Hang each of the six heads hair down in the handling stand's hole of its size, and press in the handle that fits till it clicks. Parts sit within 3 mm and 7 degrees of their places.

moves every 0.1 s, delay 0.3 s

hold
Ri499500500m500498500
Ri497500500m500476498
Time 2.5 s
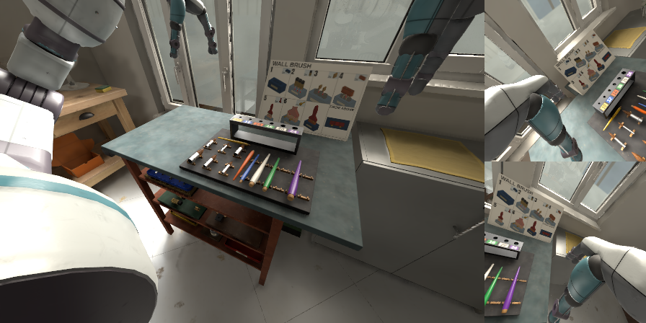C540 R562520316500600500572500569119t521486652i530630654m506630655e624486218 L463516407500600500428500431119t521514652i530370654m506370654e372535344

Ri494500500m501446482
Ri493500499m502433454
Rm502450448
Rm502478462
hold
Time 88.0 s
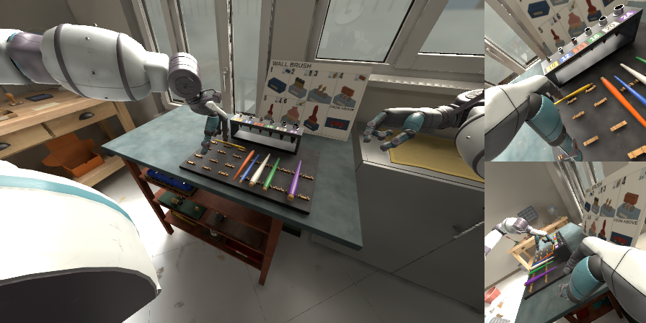C540 R602567353429550450442500582013t522534653i523581655m508555593e609550261 L476586377491598481458479412086t522514652i522370653m509446593e361508327

hold
L499500499
hold
hold
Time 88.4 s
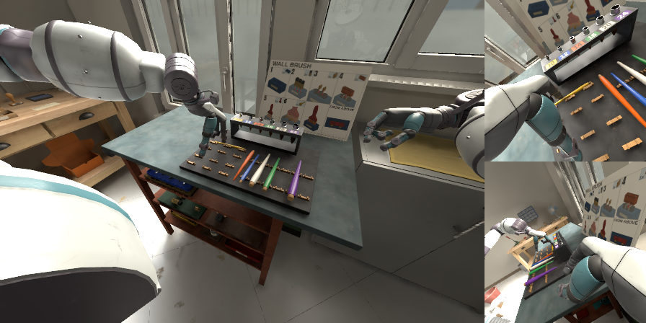C540 R602567353429550450442500582013t522534653i523581655m508555593e609550261 L475586375491598481458479412086t522514652i522370653m509446593e360506326

hold
hold
hold
hold
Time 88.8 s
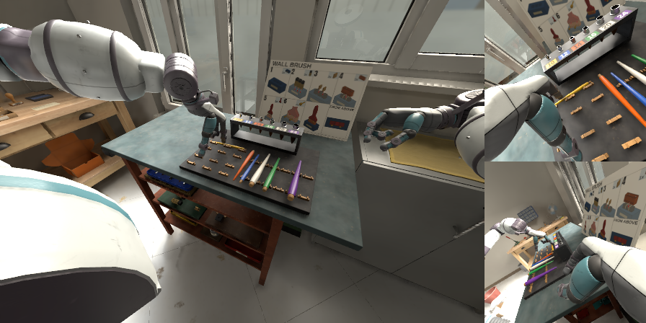C540 R602567353429550450442500582013t522534653i523581655m508555593e609550261 L475586375491598481458478412086t522514652i522370653m509446593e360506326

hold
hold
hold
hold
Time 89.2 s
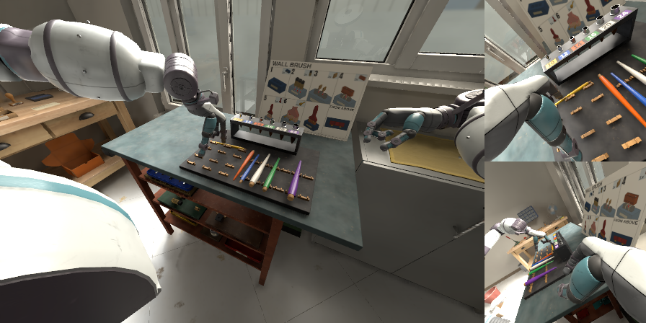C540 R602567353429550450442500582013t522534653i523581655m508555593e609550261 L475586375491598480458478412086t522514652i522370653m509446593e360506326

hold
hold
hold
hold
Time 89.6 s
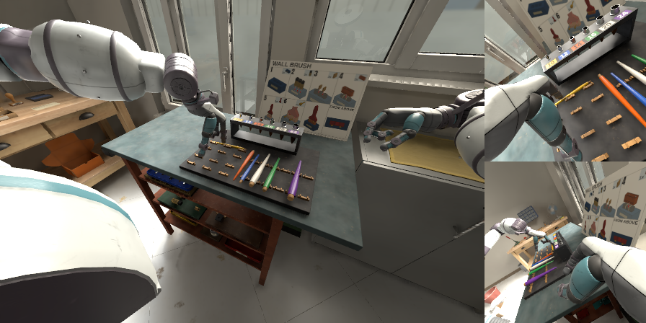C540 R602567353429550450442500582013t522534653i523581655m508555593e609550261 L475586375491598480458478412086t522514652i522370653m509446593e360506326

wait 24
L501495501
L501489501
L501487501
L500489502
hold
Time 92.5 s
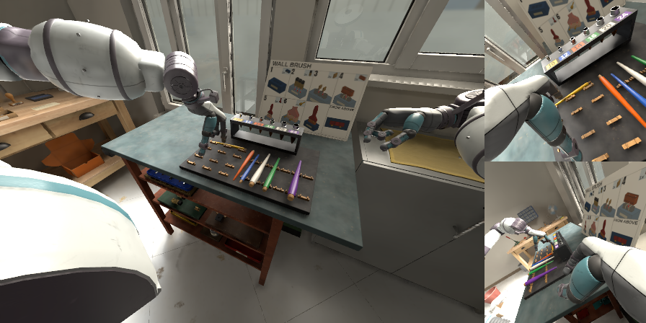C540 R602567353429550450442500582013t522534653i523581655m508555593e609550261 L475584375491598480458478412086t522514652i522370653m509446593e360506326

L500499501
hold
hold
hold
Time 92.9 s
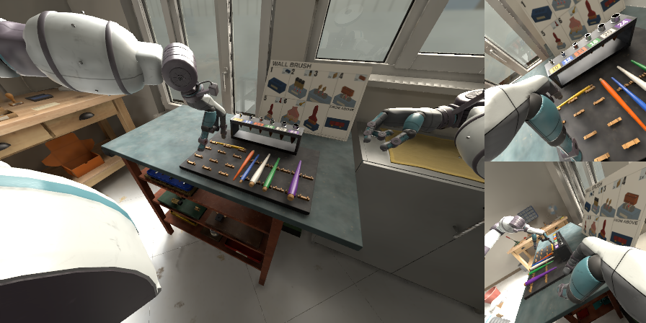C540 R602567353429550450442500582013t522534653i523581655m508555593e609550261 L475581376491598480458478412086t522514652i522370653m509446593e360506325

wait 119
L503500499501499499500t499497501i499509502
L505500499503499499500t499494502i499513502
L506501499503498499500t500491501i500514501
L506501499503498499500t500489501i500512500
L506501499503499499500t500489500i500510500
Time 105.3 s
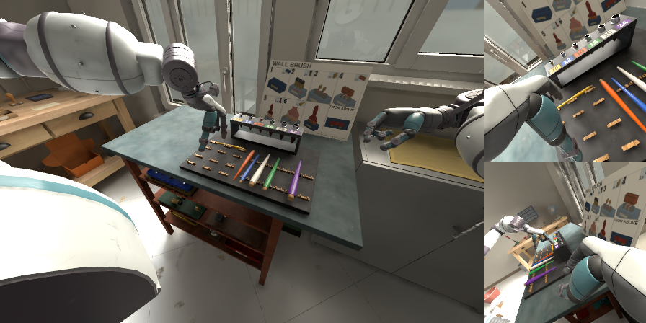C540 R602567353429550450442500582013t522534653i523581655m508555593e609550261 L476581376492598482458480411079t521512652i521378655m509446593e360506326

L506501499503499499500t500489500i500510498
L506501499503499498500t500489500i500511493
L506501499503498498500t500490499i501511487
L506501499503498499500t500490495i502510484
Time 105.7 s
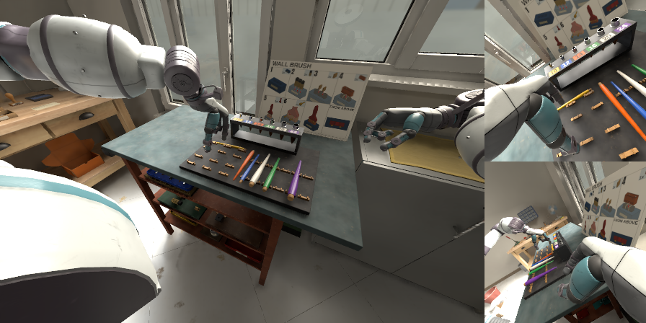C540 R602567353429550450442500582013t522534653i523581655m508555593e609550261 L479581376494599486460485410058t521498653i521393654m509446593e360507327

L507501499503499499500t501490488i503509488
L507501499503499499500t502490483i502509493
L506501499503499499500t502492485i501509498
L506502499503499499500t501492490i501506499
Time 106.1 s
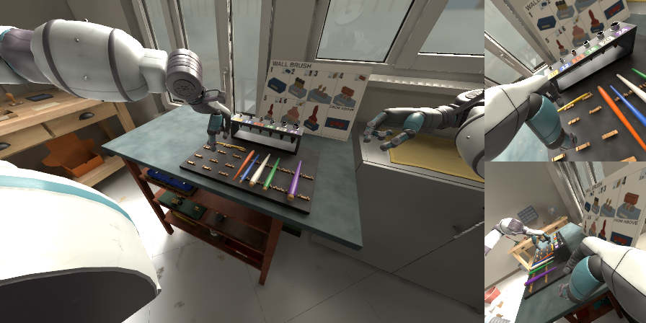C540 R602567353429550450442500582013t522534653i523581655m508555593e609550261 L481582375496599491462490408037t522484649i524408637m509446593e361509329

L506501499503498498500t501491496i501505500
L506501499503498498500t500490499i500505500
L506501499503499499500i500504500
L506502499503499499500t500497500i500502500
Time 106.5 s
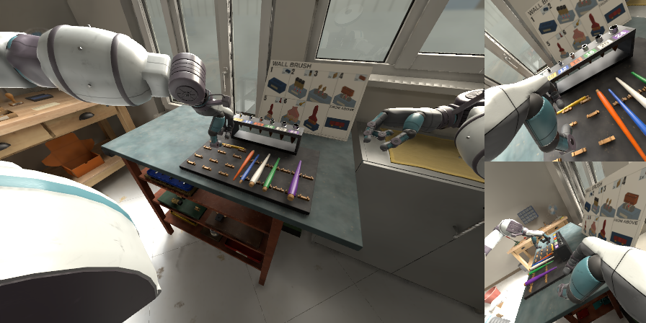C540 R602567353429550450442500582013t522534653i523581655m508555593e609550261 L484582375498600495464495407022t524473633i526417635m509446593e362511330

L506502499503499499500t500499500
L506502499503499499500t500498500
L506502500503499499500t500497500
L506503501503498499500t500499499i500502499m500500499
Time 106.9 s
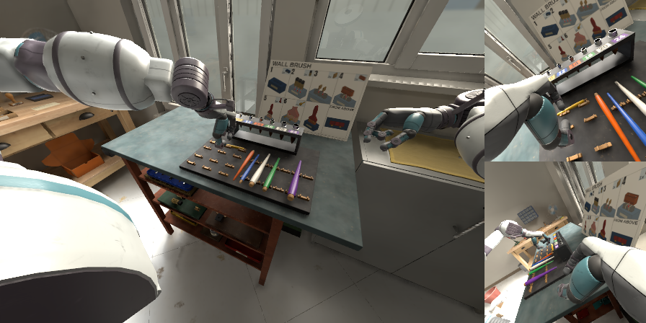C540 R602567353429550450442500582013t522534653i523581655m508555593e609550261 L487583375500600499465499406013t524466633i526420635m509446593e363514332

L505504502t500499500i500501500m499500500
L505505503501499499500
L504506504t500497499i500502499m500500498
L503506504501500500500t500499500i500499500m501500500
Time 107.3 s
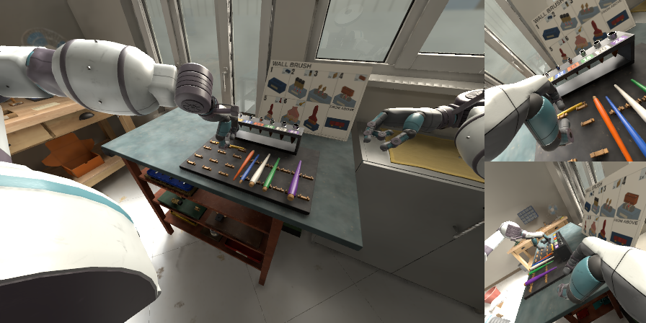C540 R602567353429550450442500582013t522534653i523581655m508555593e609550261 L489584375501600503467503406011t524464633i526421635m509446593e365517335

L502506504
L502507504m500500501
L502507504
L502506504
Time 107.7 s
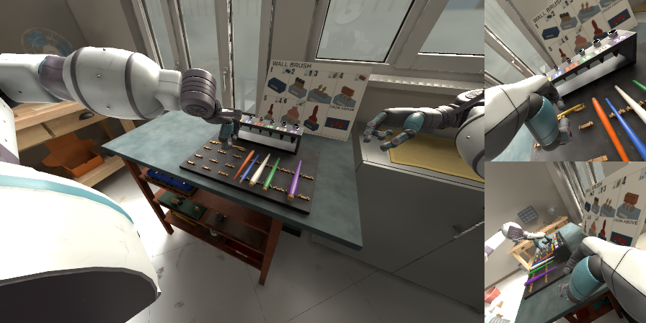C540 R602567353429550450442500582013t522534653i523581655m508555593e609550261 L491587377502600504468504406009t524463633i526421635m509446592e366520337

L502505504
L502504503
hold
hold
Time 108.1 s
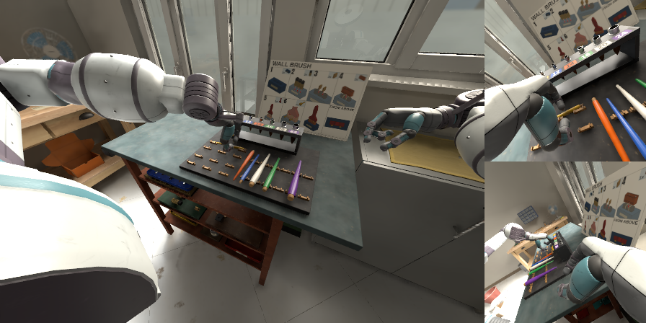C540 R602567353429550450442500582013t522534653i523581655m508555593e609550261 L492589379502600504468504405010t524463633i526420635m509446593e367523338

hold
hold
L501504503498502501500
L503509506497503501500
L504512508497502501500
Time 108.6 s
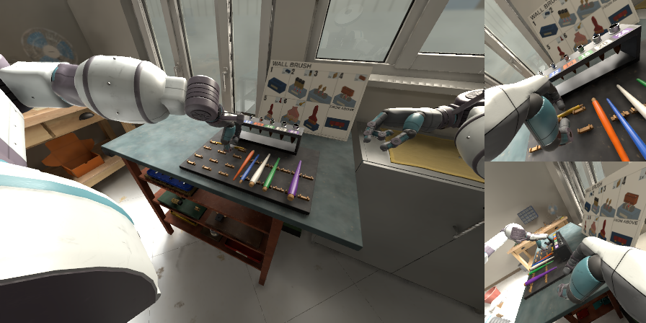C540 R602567353429550450442500582013t522534653i523581655m508555593e609550261 L492590379502600504468504406010t524463633i526420635m509446593e367523339

L504511506
L503506504
hold
hold
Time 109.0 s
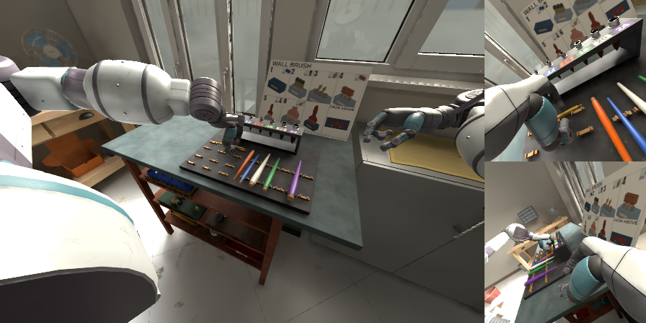C540 R602567353429550450442500582013t522534653i523581655m508555593e609550261 L493594382500600500465500406010t524463633i526420635m509446593e369527341

hold
Lt500498500i500501501
Lt500495500i500504501
Lt500495500i500505500
Li501505500
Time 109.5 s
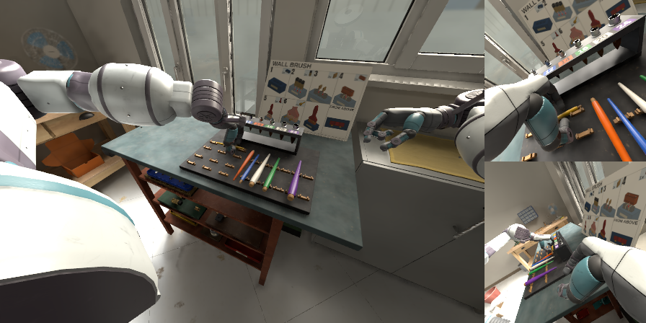C540 R602567353429550450442500582013t522534653i523581655m508555593e609550261 L494594382500600501465501406009t524463633i526421635m509446593e369528341

Lt500497500i501505500
Li501505500
Lt500497500i500505500
Lt500497500i500505500
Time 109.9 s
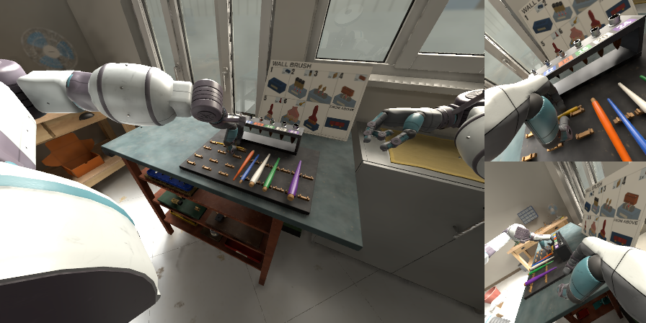C540 R602567353429550450442500582013t522534653i523581655m508555593e609550261 L494594382501600501465501406002t524458634i527426635m509446593e369528341

Lt500496500i499500500
Lt500500499i500501499
Lt501498498i501503498m500500498
Li501504498m500501496
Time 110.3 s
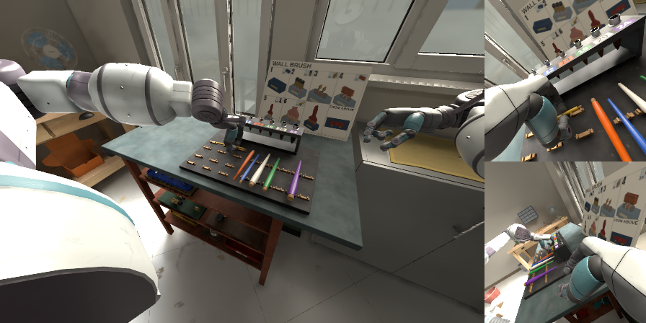C540 R602567353429550450442500582013t522534653i523581655m508555593e609550261 L494594382501600501465501406000t524456634i527430636m509446593e369528341

hold
Lt500498499m500500496
Lm500500496
Lm500500496
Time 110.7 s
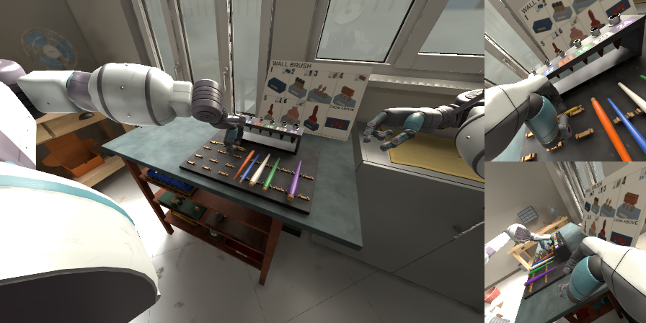C540 R602567353429550450442500582013t522534653i523581655m508555593e609550261 L494594382500600500465501406000t524455633i527430635m509447589e369528341

Lm500500496
Lm500500496
L500498499502500499500m500499497
L499495499505500498500m500499498
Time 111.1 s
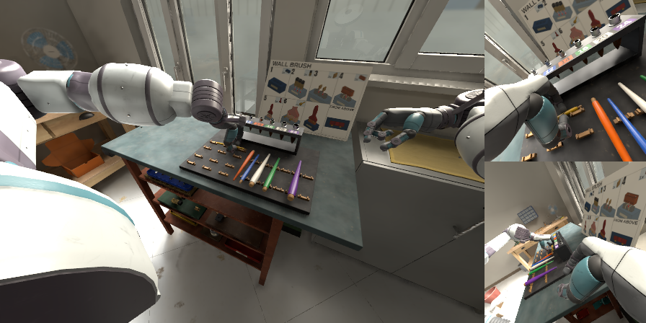C540 R602567353429550450442500582013t522534653i523581655m508555593e609550261 L494594382500600500465501406000t524455633i527430635m509446585e369528341

L499492499507500497500i500504499
L499490498508500496500m500499499
L498487495506500497500
L497483493504501501500e497493495
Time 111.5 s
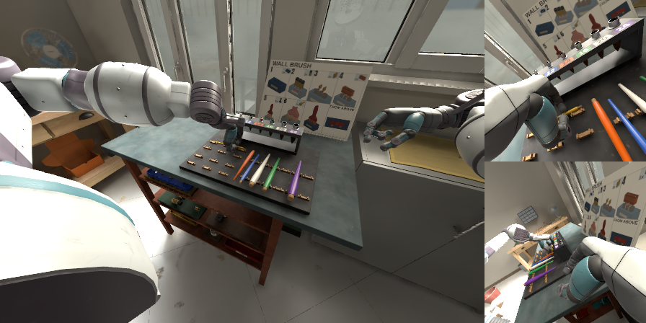C540 R602567353429550450442500582013t522534653i523581655m508555593e609550261 L493593382503600506465507407000t524455633i527430635m509445581e368525340

L499478493507503507500t501497499i501504498e501507503
L502475496511505513500e510525514
L504475499515506518500e519545524
L506475503517507520500
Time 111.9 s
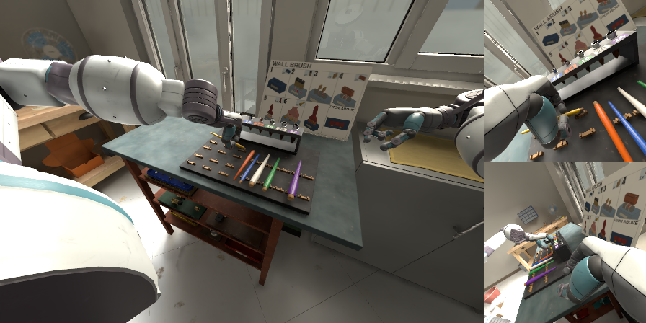C540 R602567353429550450442500582013t522534653i523581655m508555593e609550261 L493585380502599516463515408000t524456633i527431636m509445581e366522338

L507476506518508521500
L508477507519508522500
L508478509519508522500e538548521
L508479510519507522500e532531517
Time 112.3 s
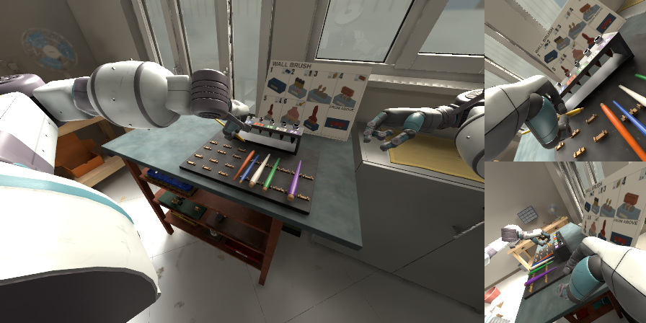C540 R602567353429550450442500582013t522534653i523581655m508555593e609550261 L494574382479590539448524418000t524456633i528431636m509445581e376543348

L508480512519507522500
L508481513519508521500
L507483515519508521500
L507484517519508521500
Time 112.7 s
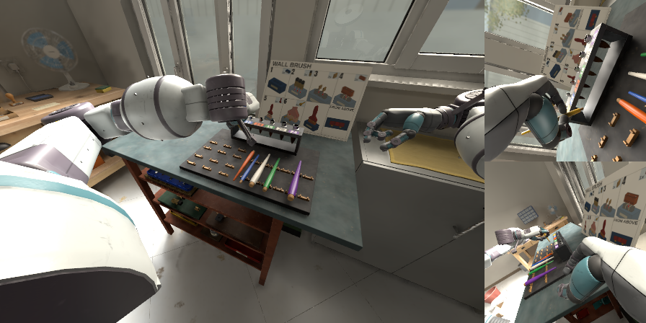C540 R602567353429550450442500582013t522534653i523581655m508555593e608550261 L496564387461566564432526432000t524456633i528431636m509445581e390558355

L506485518519508521500
L505487519519509520500
L503490521518508519500
L501494522516507518500
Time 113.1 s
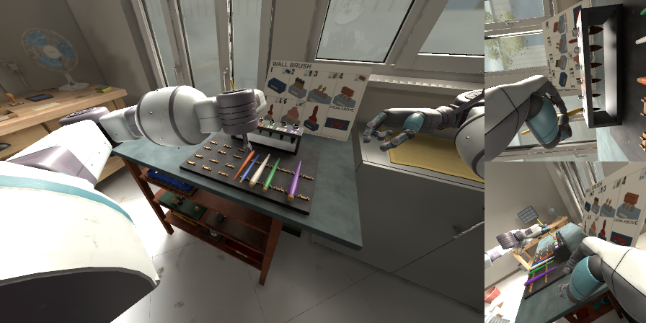C540 R602568353429550450442500582013t522534653i523581655m508555593e609550261 L499555395454532583418519447000t524456633i528431636m509445581e392560356

L498500521511506513500
L497505518507504508500
L497504511
L499502504501501501500
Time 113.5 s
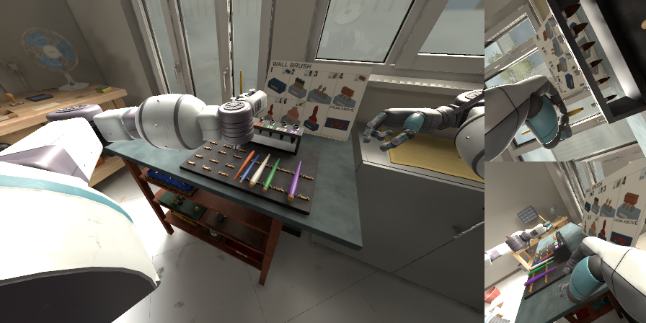C540 R602567353429550450442500582013t522534653i523581655m508555593e609550261 L500551404458501591409508458000t524456633i528431636m509445581e386555354

hold
hold
hold
L500500500496500499500
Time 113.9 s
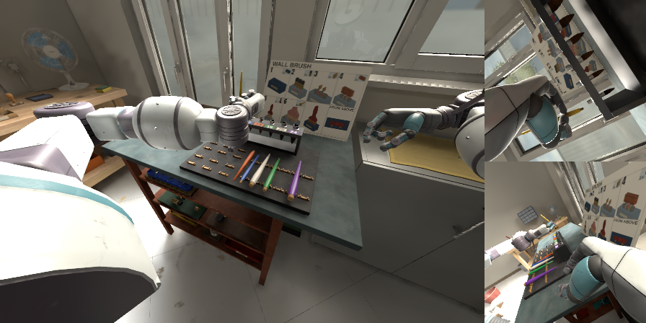C540 R602568353429550450442500582013t522534653i523581655m508555593e609550261 L499552407460497592409506460000t524456633i528431636m509445581e384554353

L501500500492500498500
L501499500487500498500
L500500500484500497500
L500500500483500497500
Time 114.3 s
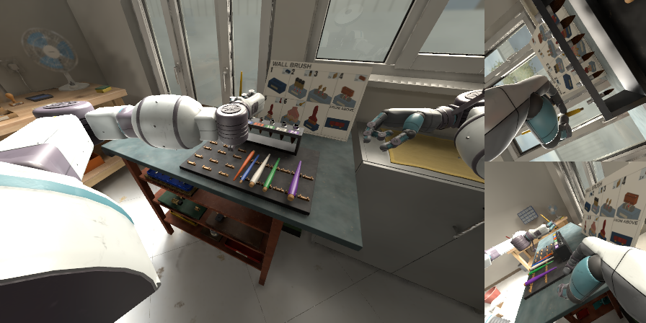C540 R602567353429550450442500582013t522534653i523581655m508555593e609550261 L499552407460502592409505460000t524456633i528431636m509445581e384553353

L500500500484500497500
L501499500487500497500
L501500500491500498500
hold
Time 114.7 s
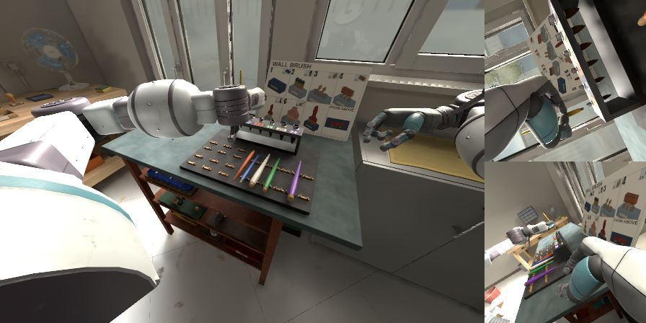C540 R602567353429550450442500582013t522534653i523581655m508555593e609550261 L500553407460525588409499459000t524456633i528431636m509445581e385551354

hold
hold
hold
hold
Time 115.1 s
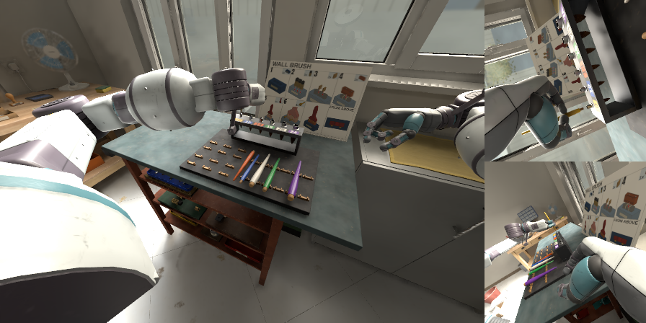C540 R602567353429550450442500582013t522534653i523581655m508555593e609550261 L500554407461533586409498460000t524456633i528431636m509445581e386551354

L499501500
L499503500
L499504500
L500504500
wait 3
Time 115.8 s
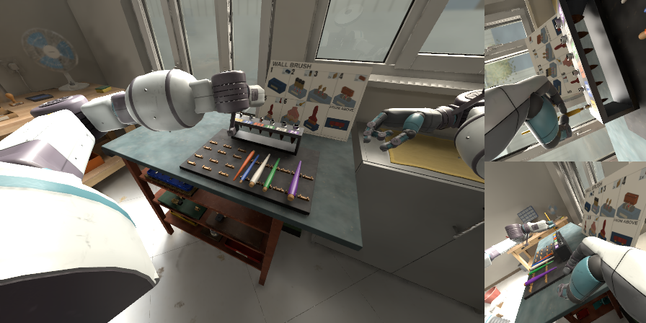C540 R602567353429550450442500582013t522534653i523581655m508555593e609550261 L500555407461532586409498460000t524456633i528431636m509445581e385551354

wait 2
L500502500
L500505500
L500508500
L500508500
L500505500
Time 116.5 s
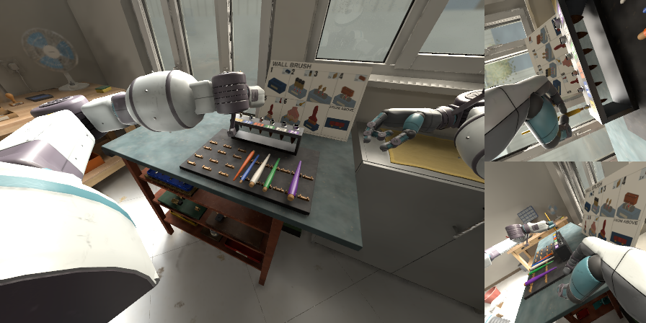C540 R602567353429550450442500582013t522534653i523581655m508555593e609550261 L500556407461533586409498460000t524456633i528431636m509445581e385551354

hold
hold
hold
Li501504497
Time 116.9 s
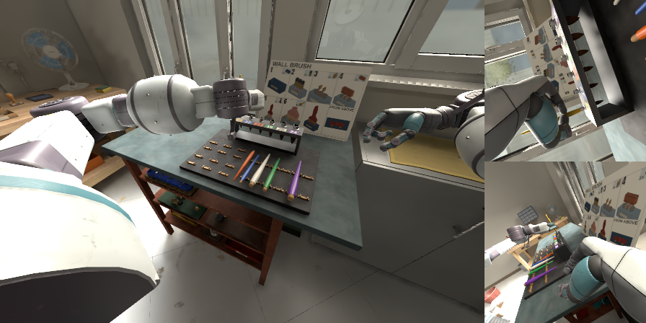C540 R602567353429550450442500582013t522534653i523581655m508555593e609550261 L500558407461532586409498459000t524456633i528431636m509445581e385551353

hold
hold
L500501500t500499500i500502499
L500502500t500499500i500500501
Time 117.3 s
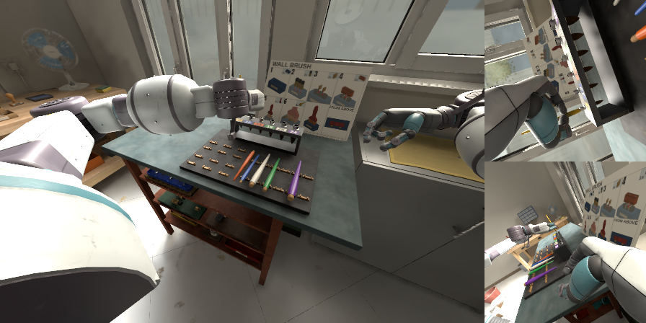C540 R602567353429550450442500582013t522534653i523581655m508555593e609550261 L500558407461532586409498459000t524456633i528431635m509445581e385551353

Lt500501500i500499500
hold
Lt500502500i500498500
L500500500t500504500i499495500m500501504
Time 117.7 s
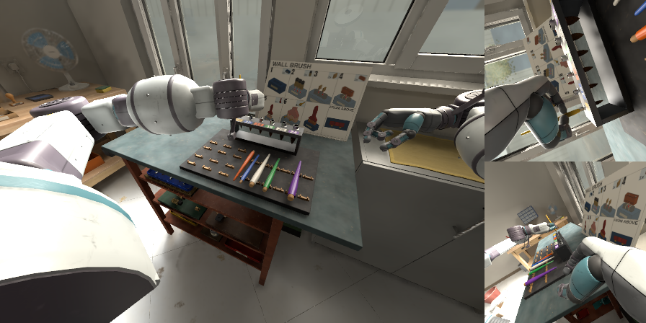C540 R602567353429550450442500582013t522534653i523581655m508555593e609550261 L500559407461533586409498459000t524456633i528431636m509445581e385551353

Lt500507500i499492500m500501507
Lt500505500i499493500m500501509
Lm500500507
Lm500500505
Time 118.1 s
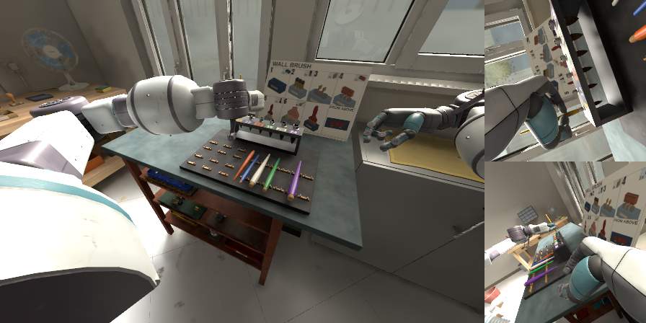C540 R602567353429550450442500582013t522534653i523581655m508555593e609550261 L500559407461533586409498459002t524459633i527427635m509445583e384551353

R498493500t500504500i500497500 L502498494e503499502
R496482500i500496500 L506495486
R483473500502498497500t500502500i500498500 L501490480495499498500m500500501
R467468500505495494500t501511497i502489497m500500498 L492486478489498494500
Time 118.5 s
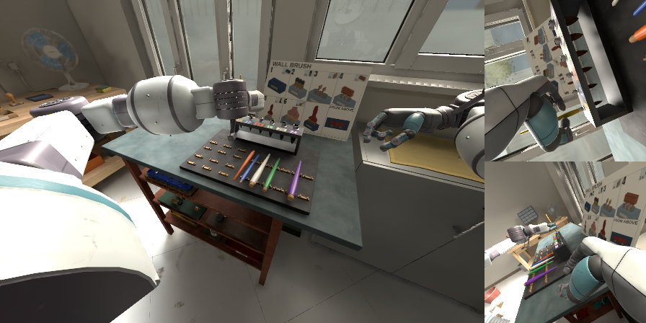C540 R602567353429550450442500582013t522534653i523581655m508555593e609550261 L500559407461532586409498459009t524463633i527422635m509446592e385551353

R451472498507493492500t499500500i500499500m500500499 L477484486483497490500
R441479498508492492500t500505499i501495499e508500490 L464487496478497487500
R436489498509492492500t501514496i502486495m500500497e505502494 L457490505474496485500
R435496498509492491500t500498501i500503501m500500501e501502498 L455492509473496485500e448439449
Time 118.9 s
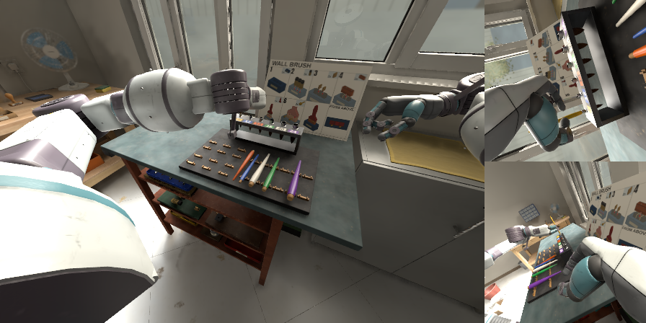C540 R592556353435556449438500579002t522542652i524574653m508555592e612548257 L498555399462543582409498458009t524463633i527422635m509446593e382546352

R435502499509492491500t500502500i500499500m500499500e497504502 L456493511473496485500
R435506499509492491500t499491503i498510503m500500502e495502505 L456493513473496484500
R436510499509492492500e493502508 L456495514474495484500
R436512498509492492500 L455495515474495484500
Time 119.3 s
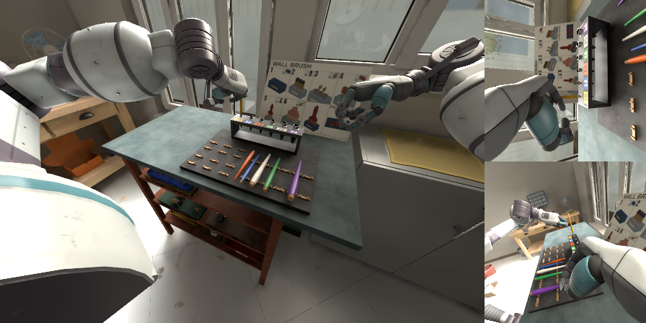C540 R566553352450571450429499570000t522546651i525570653m509554591e613549257 L481553400470575558411500454009t524463633i527422635m509446593e362523333

R437516498509492491500 L456497514475496485500
R438519498509493491500t500499500 L458497513476496486500
R440524498509493491500e485503514 L464499509482497489500
R442527497509492491500e484501515 L472500505489498493500
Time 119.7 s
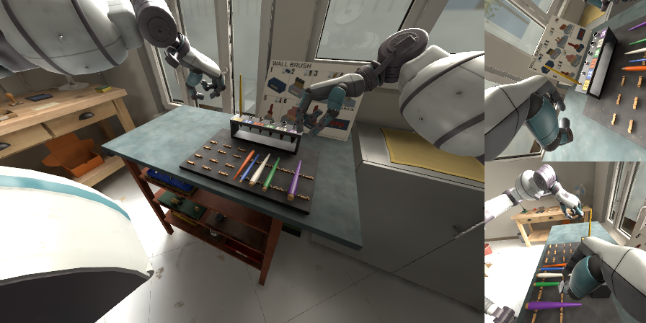C540 R539557351466582455421501561005t521540653i524576655m509555593e609549261 L464551403486596523415500448009t524463633i527422635m509446593e352514318

R450531496508492492500e484504514 L483500502494499497500
R461535496507494494500e489504509
R476532498504497496500e497495503
R489525498502499498500e501495500
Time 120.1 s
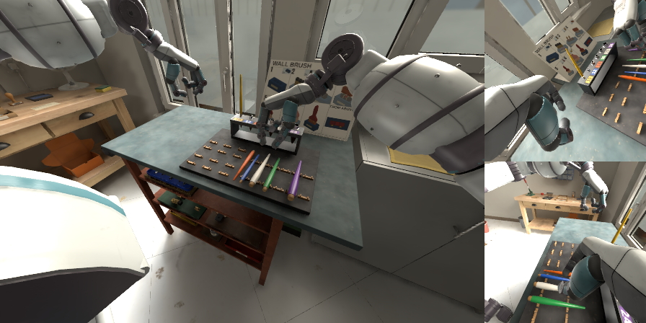C540 R515568350483591463414505551006t521539653i524576655m509555593e602550267 L450551405500600500417500445009t524463633i527422635m509446593e349514313

R498514499e502501498
Re502503498
R501501500
hold
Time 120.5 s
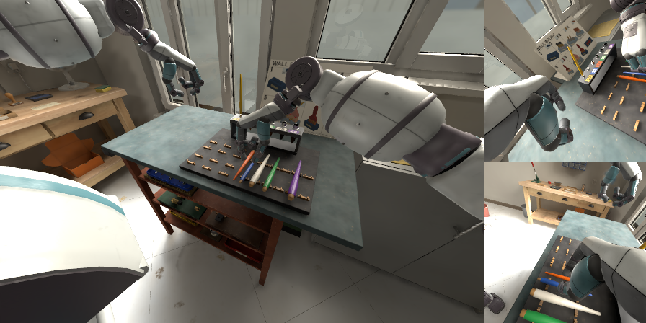C540 R506581349490594467412508548006t521539653i524576655m509555593e601549268 L450551405500600499417499445009t524463633i527422635m509446593e349514313

hold
R500506499501499500500
R500512498501498499500
R500515498
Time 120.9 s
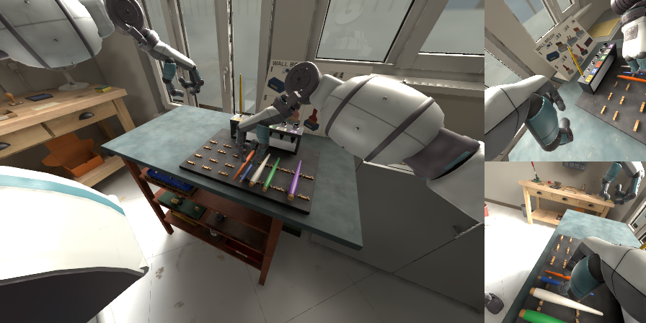C540 R506581349490594467412507548006t521539653i524576655m509555593e601550268 L450551405499600499417499445009t524463633i527422635m509446593e349514313

R500513499
R501511500501500500500
R501509500
hold
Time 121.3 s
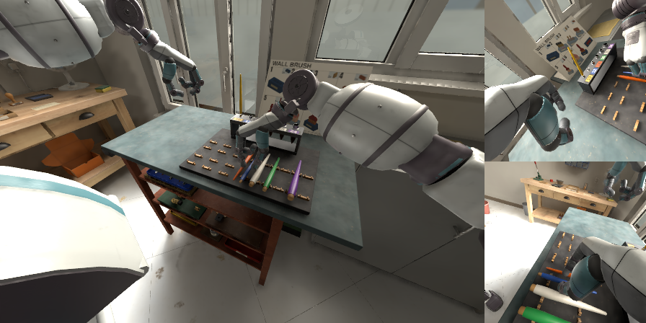C540 R506587349491594468412507546006t521539653i524576655m509555593e601553268 L450551405499600499417499445009t524463633i527422635m509446593e349514313

Ri500503501
R500502500i499504501
hold
Rt500501500
